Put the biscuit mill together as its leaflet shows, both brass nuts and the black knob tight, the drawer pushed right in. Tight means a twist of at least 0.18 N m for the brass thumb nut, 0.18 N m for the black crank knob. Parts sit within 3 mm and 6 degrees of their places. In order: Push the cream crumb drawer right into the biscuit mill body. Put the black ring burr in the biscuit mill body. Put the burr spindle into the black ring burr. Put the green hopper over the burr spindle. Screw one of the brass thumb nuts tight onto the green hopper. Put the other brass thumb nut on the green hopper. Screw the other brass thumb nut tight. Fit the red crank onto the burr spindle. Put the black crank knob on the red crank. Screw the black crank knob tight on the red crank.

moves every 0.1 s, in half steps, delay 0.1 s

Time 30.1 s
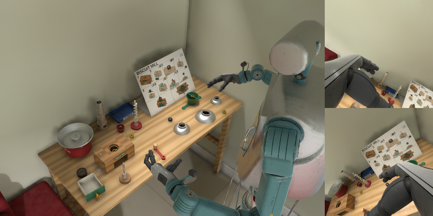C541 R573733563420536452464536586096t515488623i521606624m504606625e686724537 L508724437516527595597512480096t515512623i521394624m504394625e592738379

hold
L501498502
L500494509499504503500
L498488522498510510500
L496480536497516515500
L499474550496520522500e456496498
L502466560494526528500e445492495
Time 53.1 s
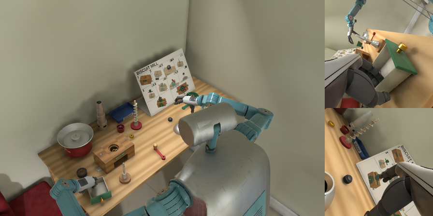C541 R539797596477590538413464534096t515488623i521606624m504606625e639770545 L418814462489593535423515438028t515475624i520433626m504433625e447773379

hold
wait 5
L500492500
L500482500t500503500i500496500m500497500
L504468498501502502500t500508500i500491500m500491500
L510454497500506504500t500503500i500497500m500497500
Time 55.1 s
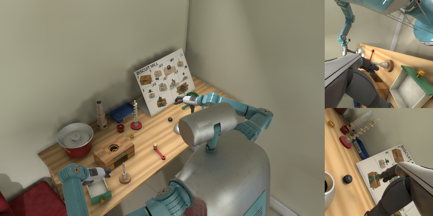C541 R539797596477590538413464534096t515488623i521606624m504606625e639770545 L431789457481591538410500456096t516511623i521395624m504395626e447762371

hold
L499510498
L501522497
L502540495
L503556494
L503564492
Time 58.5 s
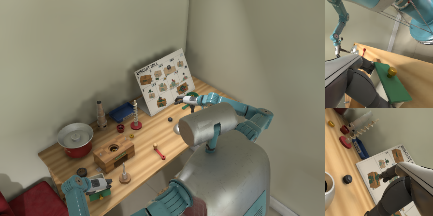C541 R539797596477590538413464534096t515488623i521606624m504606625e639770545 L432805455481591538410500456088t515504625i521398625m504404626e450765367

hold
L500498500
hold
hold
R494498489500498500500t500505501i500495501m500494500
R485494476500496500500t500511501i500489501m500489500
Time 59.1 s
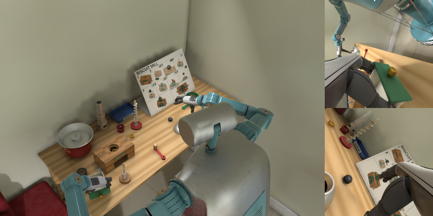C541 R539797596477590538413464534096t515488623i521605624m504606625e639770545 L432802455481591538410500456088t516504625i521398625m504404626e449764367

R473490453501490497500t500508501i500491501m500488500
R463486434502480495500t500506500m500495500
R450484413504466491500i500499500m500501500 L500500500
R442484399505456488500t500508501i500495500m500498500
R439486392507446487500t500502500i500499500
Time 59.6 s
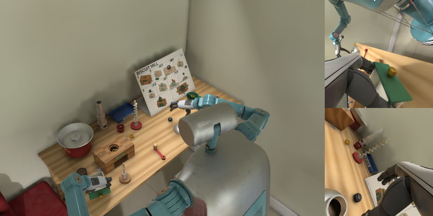C541 R527794576475590535406469512080t515500624i521594626m504596625e632773548 L432802455481591538410500456088t516504625i521398625m504404626e449764367

R437488389507436487500t500505500i500499500m500498500
R437492389507430487500t500512500i500493501m500496500
R437496389511426490500t500502500i500498500m500499500
R438500390512424493500t500496500i500501500
R438502390512422498500 Lt499486502
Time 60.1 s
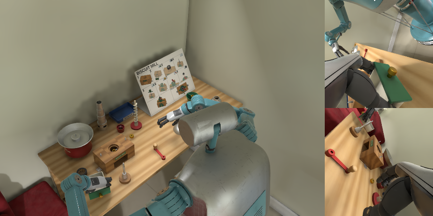C541 R512792550467591526412480457067t515508625i521589626m504592625e617776553 L432802455481591537410500456088t516504625i521398625m504404626e449764367

R438504390513422502500
R440508391513422507500
R440510391515424512500
R439514392517428516500
R439520392517436520500 L500500500502500499500
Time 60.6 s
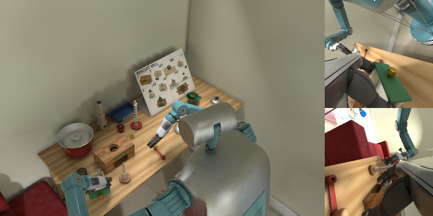C541 R495794520450586508463487408075t515502625i521592626m504592625e591782553 L432802455481591537410500456088t515504625i521398625m504404626e449764367

R441524393516442521500
R441528393515452519500
R441530397512464519500
R450530409509476513500
R459528427505486509500
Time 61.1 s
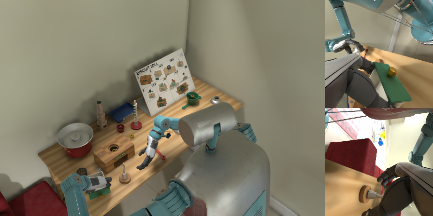C541 R478800492436576494508498400075t515502625i521592626m504592625e568786543 L432803455482591538410501456088t515504625i521398625m504404626e449764367

R471520450503494505500
R483514468
R492506484
hold
hold
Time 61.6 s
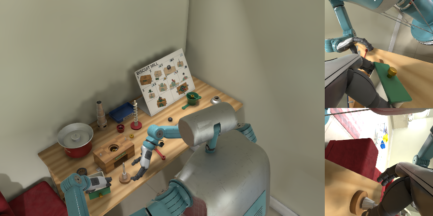C541 R472804482434575492512500401075t515502625i521592626m504592625e560788536 L432802455482591538410501456088t515504625i521398625m504404626e449764367

hold
R496504500
R490512498
R482522496
R473528496499500503500
R469534496
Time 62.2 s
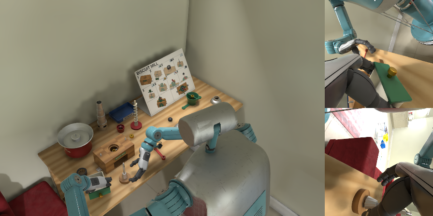C541 R469808482434575492512500401075t515502625i521592626m504592625e559789535 L432802455482591538410501456088t515504625i521398625m504404626e449764367

R466538495
R470534495
R475528495
R483518498
R490510498
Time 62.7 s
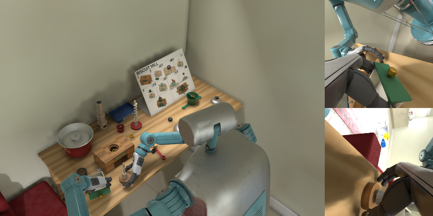C541 R461816481433574492512500401075t515502625i521592626m504592625e554791529 L432802455482591538410501456088t515504625i521398625m504404626e449764367

hold
hold
R500500500t500501500m500497500
Rt500503500i500497500m500495500
Rm500495500
Rt500504500m500495500
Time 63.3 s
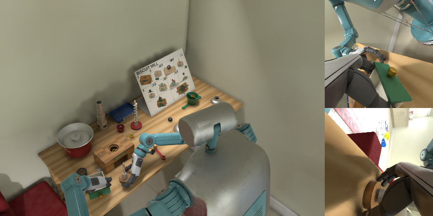C541 R460817481433574492512500401071t515503625i521591626m504589625e554791528 L432802455482591538410501456088t515504625i521398625m504404626e449764367

Rt500503500i500497500m500495500
Rt500503500m500495500
Rt500503500i500497500m500495500 Lt500486502i499507502m500508501
Rt500503500i500497500m500495500
Rt500504500i500497500m500495500
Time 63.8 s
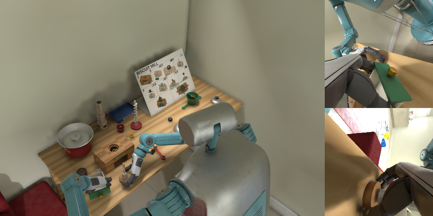C541 R460817481433574492512500401062t515508625i521588626m504581625e554791528 L432802455482591538410501456089t515504625i521397625m504404626e449764367

Ri500497500m500495500
Rt500499500i500497500m500499500
Ri500497500
Ri500496500
Ri500496500
Ri500496500
Ri500495500
Ri500495500
Rt500502500i500498500
Rt500508499i500496499m500497499
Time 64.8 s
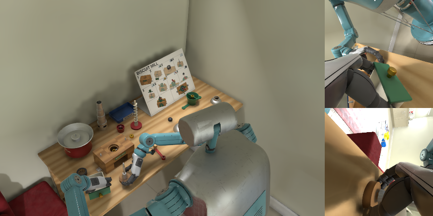C541 R460817481433574492512500401054t515510624i521579626m504578625e554791528 L432802455482591538410501456089t515504625i520397625m504404626e449764367

Rt500513499i500493499m500496499
Rt500513499i500491499m500495499
Rt501514499i500489499m500494499
Rm500494499
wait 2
R504500503
R506500503 Li501508503
R510500506
R515500508
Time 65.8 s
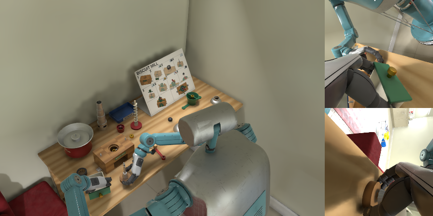C541 R461817481433574492512500401052t515510624i521578626m504577625e554791529 L432802455482591538410501456088t515504625i521398625m504404626e449764367

R522500511
R526502516
R530502518
R532500517
R533500519
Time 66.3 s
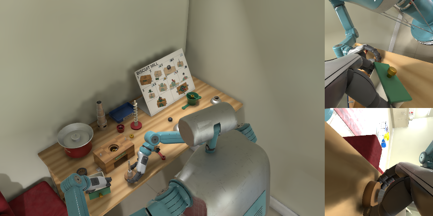C541 R468817485433574492512500401052t515510624i521578626m504577625e561793533 L432802455482591538410501456087t515504625i521399626m504404626e449764367

R531502520
R533502519
R533502519
R534502521
R534502521
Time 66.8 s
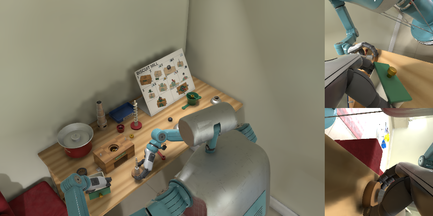C541 R477817490433574492512500401052t515510624i521578626m504577625e570794537 L432802455482591538410501456087t515504625i521399626m504404626e449764367

R534502518
R533502519
R533502519
R533502519
R534502518
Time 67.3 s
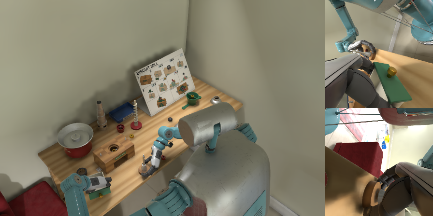C541 R485817494433574492512500401052t515510624i521578626m504577625e577794540 L432803455482591538410501456087t515504625i521399626m504404626e449764367

R534502521
R531502520
R526502516
R523502513
R519502510
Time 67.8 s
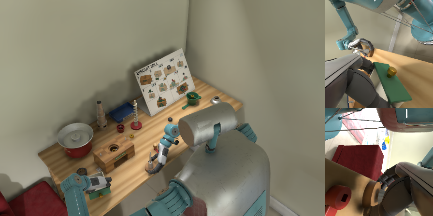C541 R493817498433574492512500401052t515510624i521578626m504577625e586794543 L432802455482591538410501456087t515504625i521399626m504404626e449764367

R514502509
R507502505
R504502503
hold
hold
L512498498500498500500
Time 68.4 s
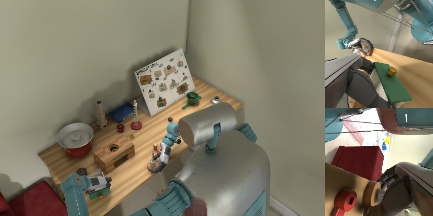C541 R495817500433574492512500401052t515510624i521578626m504577625e589793544 L432802455482591538410501456087t515504625i521399626m504404626e449764367

L527500495
L548500493500494500500
L567498494500490500500
Rt500514499 L589498501500486500500
L600500513499484498500
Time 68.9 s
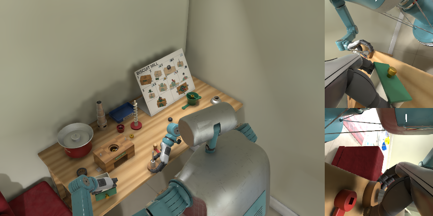C541 R495817500433574492512500401052t515510624i521578626m504577625e589793544 L441802454480591537413500451087t515504625i521399626m504404626e451760361

L599500534499480498500
L590500554499478498500
L572498577501478497500
L553498592501480497500
L530502600501482497500
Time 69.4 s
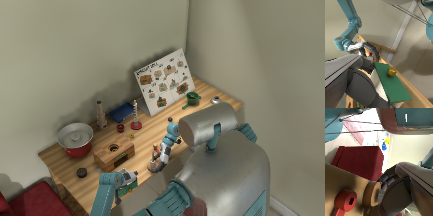C541 R495817500433574492512500401052t515510624i521578626m504577625e589793544 L465803464474591532423500437087t515504625i521399626m504404626e450765366

L513504597500486500500
L502508580500490500500
L495512559
L494514535t501486502i500504502
L497512515
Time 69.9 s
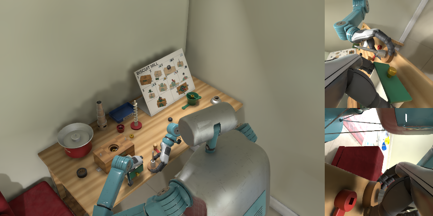C541 R495817500433574492512500401052t515510624i521578626m504577625e589793544 L469804486471591528430501428087t515504625i521399626m504404626e448780391

L498506505503498501500
hold
L500500500500500500500
hold
hold
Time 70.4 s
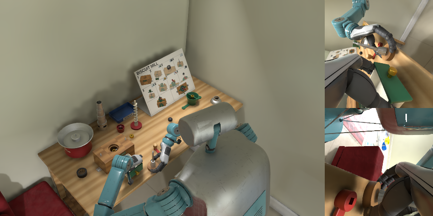C541 R495817500433574492512500401052t515510624i521578626m504577625e589793544 L468806489471591529431501428089t516504625i521397625m504405627e448781393

L497504504
L494510505
L494518505501502502500
L494520505
L494516505t499486502i500508502m500507499
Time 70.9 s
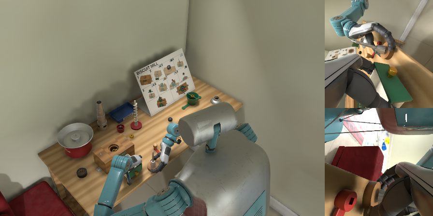C541 R495817500433574492512499401052t515510624i521578626m504577625e589793544 L467809490471591529430501428089t516504625i521397625m504405627e449782393

L496510505
L495504507
L491500509
L491498509i500506502m500505500
L490500507
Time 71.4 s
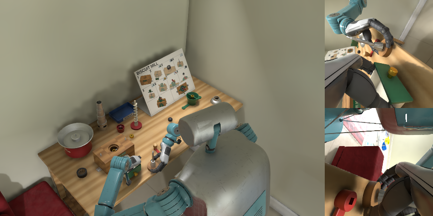C541 R495817500433574492512500401052t515510624i521578626m504577625e589793544 L466811491471591529430501429089t517506625i521398625m504406626e449783394

hold
Lt495485502
L495500503
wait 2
Lt494486502
L496500502
L497500499
L499500498t494485501
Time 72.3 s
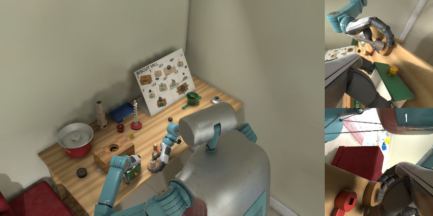C541 R495817500433574492512500401052t515510624i521578626m504577625e589793544 L465811492470591529430500428088t517505625i521398625m504406626e449783394

L500500500
L502500499
hold
L501498502
hold
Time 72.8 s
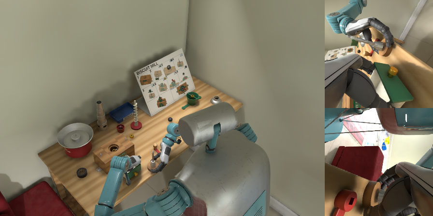C541 R495817500433574492512500401052t515510624i521578626m504577625e589793544 L466811491471591529430501428087t514504625i521398625m504405626e449783394

hold
L496500502t499487502
L496500500
hold
L496500500
hold
L496500502
L496500505
hold
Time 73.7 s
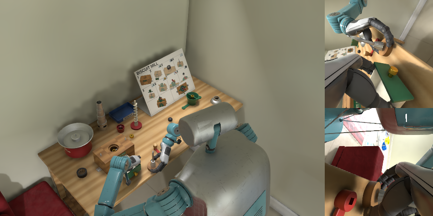C541 R495817500433574492512500401052t515510624i521578626m504577625e589793544 L466811491471591530430501428088t515504625i522398625m504405626e449783394

L494500505
hold
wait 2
L496500500
L499500498
L502496495t495486502
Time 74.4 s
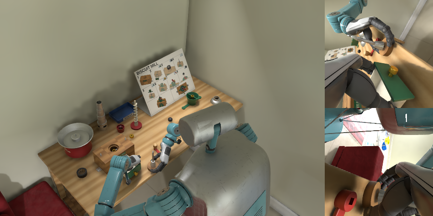C541 R495817500433574492512500401052t515510624i521578626m504577625e589793544 L465810492471591529430501428088t517504625i522398625m504405626e449783394

L507492492
L511490490
L511490490t500486502m500506500
L508490494
L504490498t502486502
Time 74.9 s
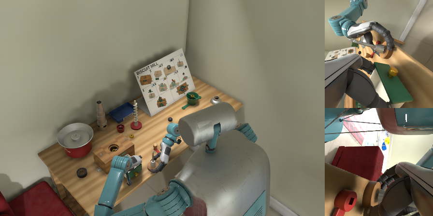C541 R495817500433574492512499401052t515510624i521578626m504577625e589793544 L467808489470591530430501428088t512504625i522398625m504405626e449782393

hold
hold
hold
L498502501
L497504504497502499500
L497510504496502500500t502487502i499506502
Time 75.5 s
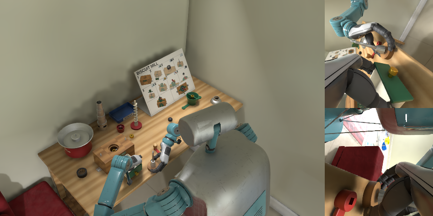C541 R495817500433574492512499401052t515510624i521578626m504577625e589793544 L467808490471591529430501429088t514504625i522398625m504405626e449782393

L497512504
L496510505
L494506505
L492502506
L491500509
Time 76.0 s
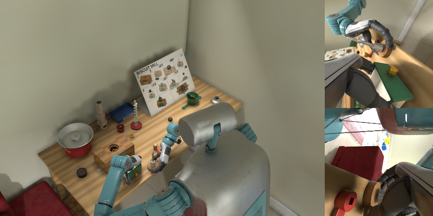C541 R495817500433574492512499401052t515510624i521578626m504577625e589793544 L466810491471591528429499429087t516504625i521398625m504405626e449782394

L493498508
L494498505
Lt497487502
L495500503
Lt495487501
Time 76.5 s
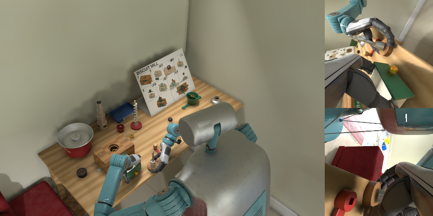C541 R495817500433574492512500401052t515510624i521578626m504577625e589793544 L465810492471592528430499429088t518503625i521397625m504405626e449782396

hold
hold
Lt494488501i500507502
L496500500
L497500499
L499500498
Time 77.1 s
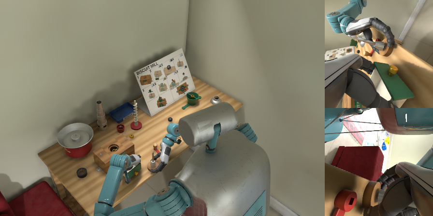C541 R495817500433574492512500401052t515510624i521578626m504577625e589793544 L466810492471592528430499429087t517503625i521397625m504405626e449783396

L501500497
hold
L502498499
Rt502515499m501496500 L503498501
L501500502
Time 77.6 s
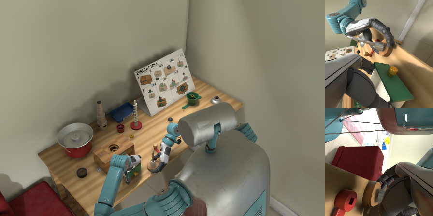C541 R495817500433574492512499401052t515510624i521578626m504577625e589793544 L466810491471591528430499429087t514503625i521398625m504405626e449783395

L499500503
L498500501
L497500499
L496500497
L496500497
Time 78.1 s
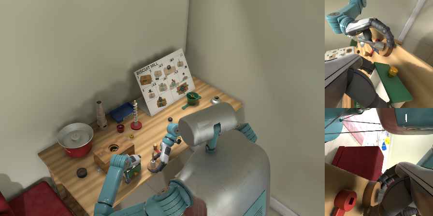C541 R495817500433574492512500401052t515510624i521578626m504577626e589793544 L466810492471591528429499429087t513503625i521398625m504405626e449783395

L498498501t501487502i500506502
hold
L500500504
hold
L497500504
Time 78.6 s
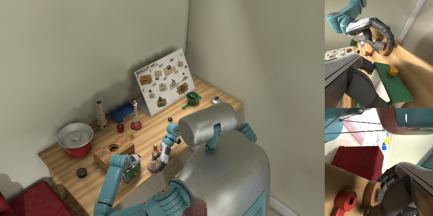C541 R495817500433574492512500401052t515510624i521578626m504577626e589793544 L465810492471591528429499429088t514504625i521398625m504405626e449782395

Lt502486502
hold
hold
L496500505
L491500509
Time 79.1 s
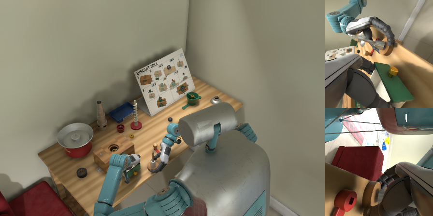C541 R495817500433574492512500401052t515510624i521578626m504577626e589793544 L465810492471591528429499429088t515504625i522398625m504405626e449782396

L483500516
L477500521
L475502525
L475502525
L481500519
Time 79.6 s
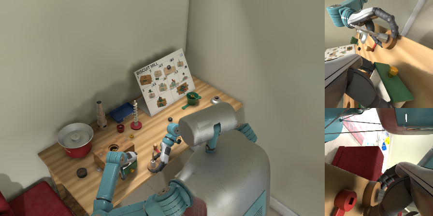C541 R495817500433574492512500401052t515510624i521578626m504577626e589793544 L460810497471592528429499429088t515504625i522398625m504405626e448782400

L488500511
hold
L498500501
Lt502486502m499505500
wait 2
Lt501493501i499503501m500503500
Lt499500500i500499500m501500500
Lt500501500m500499500
Lt500502500i500499500m500498500
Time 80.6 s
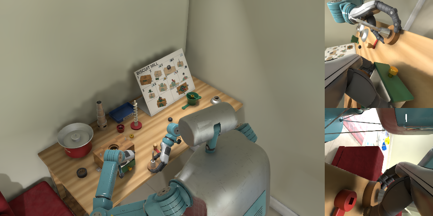C541 R495817500433574492512500401052t515510624i521578626m504577626e589793544 L458811500471591528429499429089t515505625i521397625m504405626e448782402

Lt500501500m500498500
Lt500501500m500497500
Lm500498500
hold
Li500501500
Li500502501
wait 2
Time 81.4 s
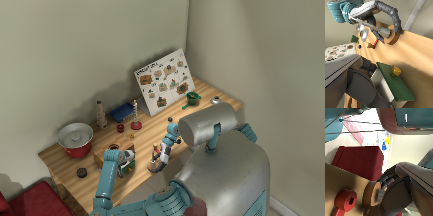C541 R495817500433574492512500401052t515510624i521578626m504577626e589793544 L458810500471591528429499429094t515508624i521398625m504401626e448782402

L498496501
L498488501
Rm501495499 L502474499
L508454494500498500500t500501500i500499500m500496500
L519454481502496499500t500495500i500505500m500503499
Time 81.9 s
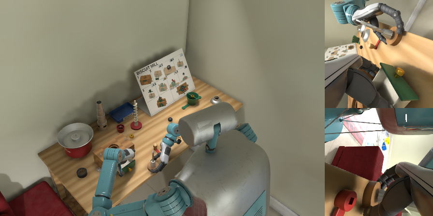C541 R495817500433574492512500401052t515510624i521578626m505577626e589793544 L458805499471591528430499429094t515508624i521398626m504401626e447780403

L533474464504492498500t500489500i500511500m500509499
L542498455507488496500t500489500i500508499
L544516454507488496500t500490499i500504498
L535534463504492495500t500496500i500505499m500505500
L519546481503494496500t500497500i500505500m500505500
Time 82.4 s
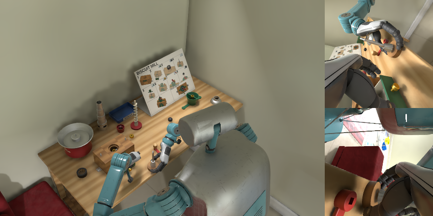C541 R495817500433574492512500401052t515510624i521578626m505577626e589793544 L467804490470591530436504423071t515495624i521409625m504409625e448781394

L502546499t500496500i500502500m500501500
L487536514t500489500i500504500m500502500
L476522524t500499500i500502500
L470510529i500501500m500501500
L468504533t500505500
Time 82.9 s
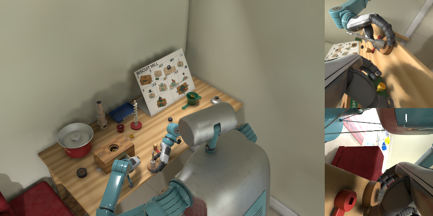C541 R495817500433574492512500401052t515510624i521578626m505577626e589793544 L465813492471591530437505422060t515489624i521415625m504414625e451785391

L468502530
L475502525
L481500519
L487500514
L491500509
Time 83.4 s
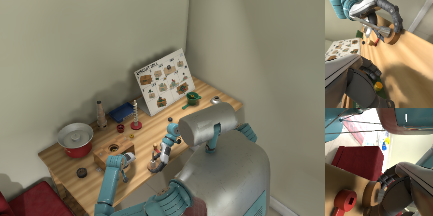C541 R495817500433574492512500401052t515510624i521578626m505577626e589793544 L458813498471591530437505422064t515492624i521414625m504414625e450785398

L494500505
hold
hold
L503496496m499500500
L507492492
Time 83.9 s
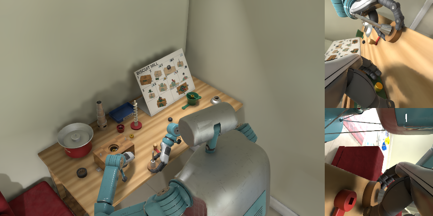C541 R495817500433574492512500401052t515510624i521578626m505577626e589793544 L458813499471591530437505422063t515492624i521414625m505414625e450785398

L511484478
L511474465500498500500
L507462449503492496500
L496450437504488495500
L473444431503482494500
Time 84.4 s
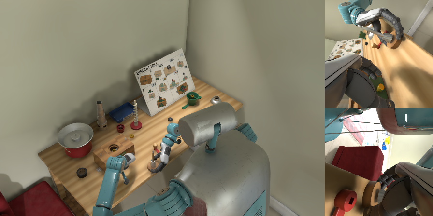C541 R495817500433574492512500401052t515510624i521578626m505577626e589793544 L459805488471591530441508419064t515492624i521414625m504414625e449780387

L451442433505478493500
R497502499 L427446443506472490500e498442428
R494502497 L409454460506470490500
R487502493 L394462479506470490500
R481502490 L387472496504470491500
